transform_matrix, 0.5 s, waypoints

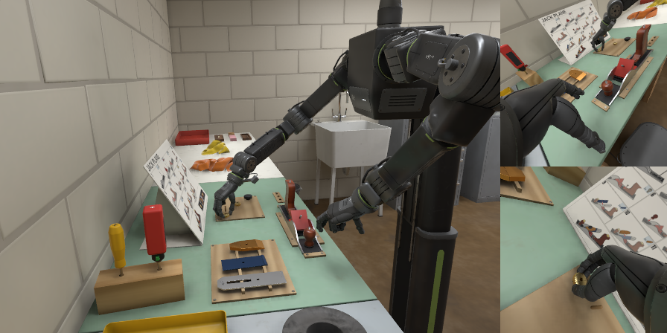R 556 -100 869, 0 0 -100, 83 56 0, 19, tips 13 23 104, 20 55 105, 5 55 105, -8 33 51, -17 33 46. L 221 232 966, -11 -36 -93, -96 28 0, 81, tips 12 11 103, 20 -88 105, 5 -89 105, -8 -34 55, -18 -32 50. Base. Camera 420 1017 1357, 4 -96 -27, -100 -3 -3
right matrix: -0.557 0.831 0.001 0.556 0.831 0.557 0.000 -0.100 0.000 0.001 -1.000 0.869; gripper: 0.019; thumb: 0.013 0.023 0.104; index: 0.020 0.055 0.105; middle: 0.005 0.055 0.105; ring: -0.008 0.033 0.051; little: -0.017 0.033 0.046
left matrix: -0.257 -0.960 -0.110 0.221 -0.890 0.279 -0.361 0.232 0.377 0.005 -0.926 0.966; gripper: 0.081; thumb: 0.012 0.011 0.103; index: 0.020 -0.088 0.105; middle: 0.005 -0.089 0.105; ring: -0.008 -0.034 0.055; little: -0.018 -0.032 0.050
base: 0.000 0.000 0.000

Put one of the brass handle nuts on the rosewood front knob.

right matrix: -0.559 0.829 -0.002 0.554 0.829 0.559 -0.001 -0.100 0.000 -0.002 -1.000 0.881; gripper: 0.005; thumb: 0.013 0.033 0.102; index: 0.019 0.051 0.104; middle: 0.005 0.050 0.103; ring: -0.008 0.034 0.048; little: -0.018 0.034 0.043
left gripper: 0.080; thumb: 0.012 0.010 0.103; index: 0.020 -0.089 0.105
